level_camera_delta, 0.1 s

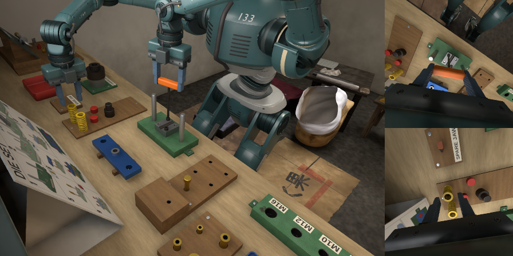R -346 484 742, 0 100 0, 73 0 68, 42. L -40 392 719, 0 100 0, 88 0 -47, 69. Base. Camera 573, 4 61 79, 100 -7 0

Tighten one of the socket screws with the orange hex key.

R500500500 L499502500500558500490 B500500500
